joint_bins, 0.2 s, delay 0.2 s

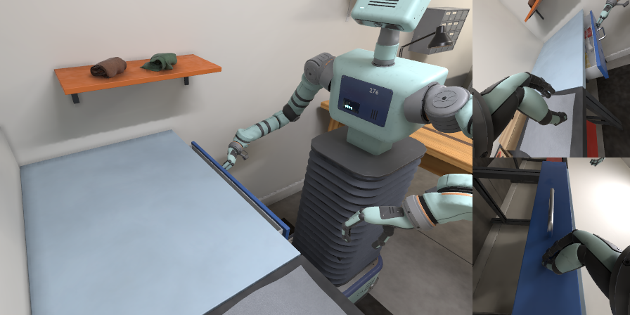R joints -6 31 1 96 108 -30 -115, 458 -346 711, 77 -13 -63, 41 85 33, 0, tips 13 34 103, 18 43 105, 4 34 101. L joints 56 90 -50 102 133 -51 -25, 511 317 953, 9 -11 -99, -61 78 -14, 43, tips 13 -11 104, 18 -68 105, 3 -67 105. Torso joints 209. Base. Camera 981 498 1414, -50 -68 -53, -82 57 3

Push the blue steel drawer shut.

135 128 126 122 127 128 130 0 128 128 128 128 128 128 127 129 128 128 128 128 128 128 128 128 138 128 128 128 128 128 128 128 128 128 128 128 128 128
